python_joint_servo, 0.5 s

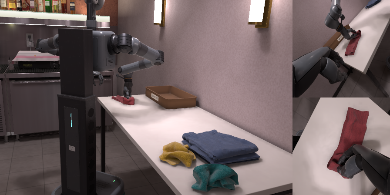R joints 61 42 -89 107 77 -85 40, 367 -105 844, -65 -53 -55, 43 35 -83, 2, tips 17 37 122, 24 56 123, 6 56 124, -13 51 121. L joints 15 81 -38 117 116 -40 -62, 454 229 903, 6 -19 -98, -28 94 -20, 28, tips 17 -25 124, 26 -69 125, 6 -69 124, -15 -69 121. Torso joints 725. Base. Camera -1388 -1015 1367, 89 38 -25, 40 -91 4
right.servo_j([1.065, 0.737, -1.549, 1.870, 1.346, -1.480, 0.695])
right.gripper.move(0.002)
right.move_thumb(0.017, 0.037, 0.122)
right.move_index(0.024, 0.056, 0.123)
right.move_middle(0.006, 0.056, 0.124)
right.move_ring(-0.013, 0.051, 0.121)
left.servo_j([0.270, 1.417, -0.657, 2.037, 2.016, -0.690, -1.078])
left.gripper.move(0.028)
left.move_thumb(0.017, -0.025, 0.124)
left.move_index(0.026, -0.069, 0.125)
left.move_middle(0.006, -0.069, 0.124)
left.move_ring(-0.015, -0.069, 0.121)
torso.move(0.725)
base.move(0.000, 0.000, 0.000)

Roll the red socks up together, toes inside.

right.servo_j([1.056, 0.932, -1.525, 2.137, 1.186, -1.345, 0.790])
right.gripper.move(0.000)
right.move_thumb(0.019, 0.049, 0.118)
right.move_index(0.023, 0.050, 0.121)
right.move_middle(0.006, 0.053, 0.123)
left.servo_j([0.269, 1.417, -0.658, 2.039, 2.015, -0.689, -1.077])
left.move_index(0.025, -0.069, 0.125)
left.move_middle(0.006, -0.069, 0.125)
left.move_ring(-0.014, -0.069, 0.121)
